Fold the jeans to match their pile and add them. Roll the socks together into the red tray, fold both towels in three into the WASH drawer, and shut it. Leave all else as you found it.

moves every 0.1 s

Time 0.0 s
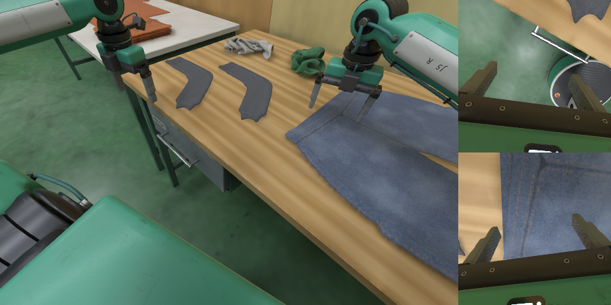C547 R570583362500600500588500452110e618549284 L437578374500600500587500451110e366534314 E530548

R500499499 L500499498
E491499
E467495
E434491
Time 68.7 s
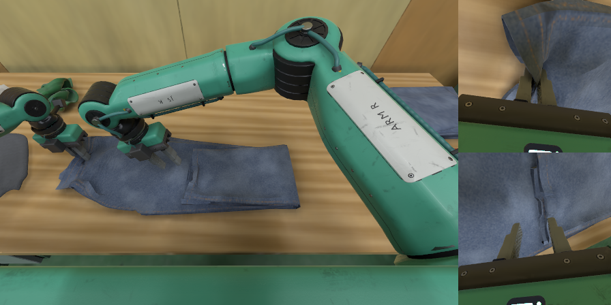C552 R462612327536593500593464501040e534540330 L386632345509600500600491501009e344566261 E500552

R524462499500500513500
R535469499499500511500
R542476499500500509500
R546481499500500508500e560490502
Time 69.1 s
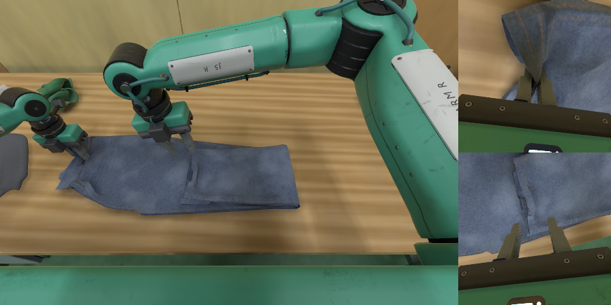C552 R475599327519598501598481501040e556533334 L386632345509600500600491501009e344566260 E500552

R548485499500500507500e561494499
R549490499499501507500e562500496
R550494499499501507500e562503492
R551497499500500505500
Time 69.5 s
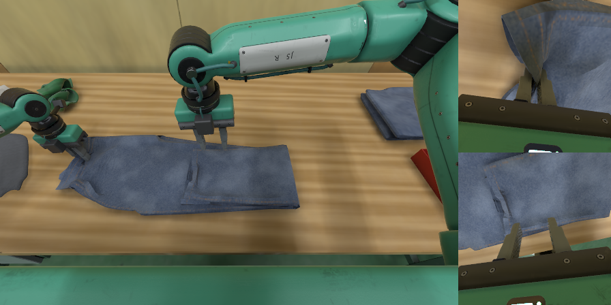C552 R495594328508600500600492500040e583532332 L386632345509600500600491501009e344566260 E500552

R552499498500500503500
R551500497499500502500
R551500497499500502500
R552500497500500503500e554507474
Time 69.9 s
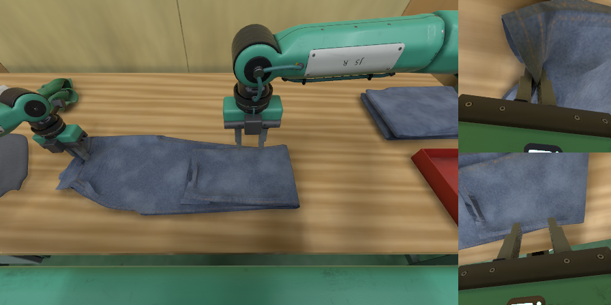C552 R516594327504600500600496501040e607535325 L386632345509600500600491501009e344566260 E500552

R551499497500500503500e553506470
R552499497500500502500e554508466
R552500496500500502500e550510463
R552500496500500502500e549511459
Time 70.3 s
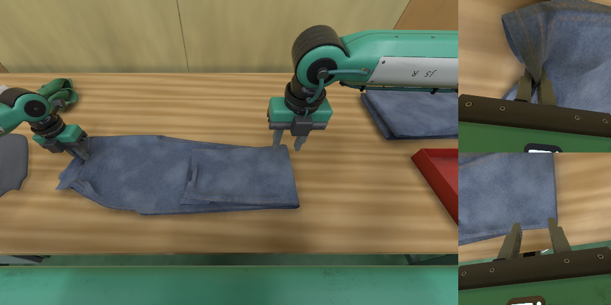C552 R537594327499600500600501501040e630538311 L386632345509600500600491501009e343566260 E500552

R551499496500500502500e546511456
R551499496500500502500
R551500496500500502500
R551500495499500503500
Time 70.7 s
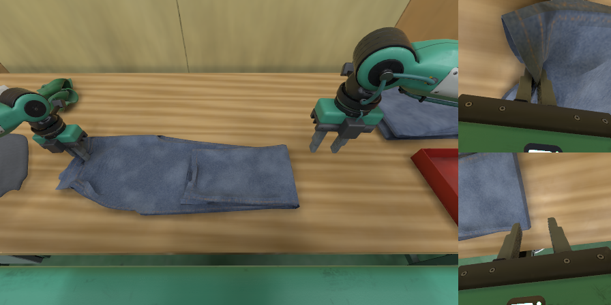C552 R559594325495600500600505501040e648544291 L386632345509600500600491501009e343566261 E500552

R548499495
R545499495500500502500
R537500496
R530500497500500501500
